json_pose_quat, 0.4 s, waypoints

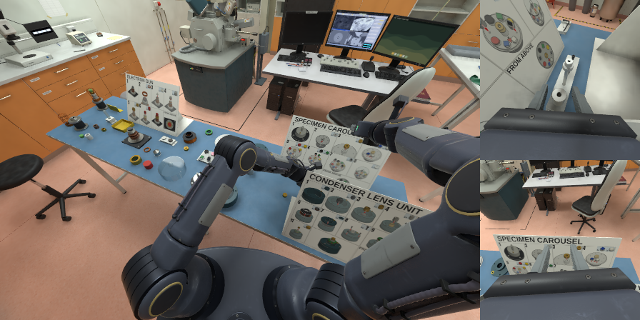R 564 -382 330, 81 -14 -57, -17 -99 0, 40. L 468 -319 53, -3 -79 -61, -100 4 0, 48. Base. Camera 49 6 726, 63 7 -77, 11 -99 0
{"right": {"position": [0.564, -0.382, 0.330], "rotation": [0.038, 0.883, -0.077, 0.461], "gripper": 0.040}, "left": {"position": [0.468, -0.319, 0.053], "rotation": [0.318, 0.620, -0.648, 0.307], "gripper": 0.048}, "base": [0.000, 0.000, 0.000]}

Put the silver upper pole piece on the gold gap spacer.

{"left": {"position": [0.468, -0.319, 0.035], "rotation": [0.318, 0.620, -0.648, 0.308]}}
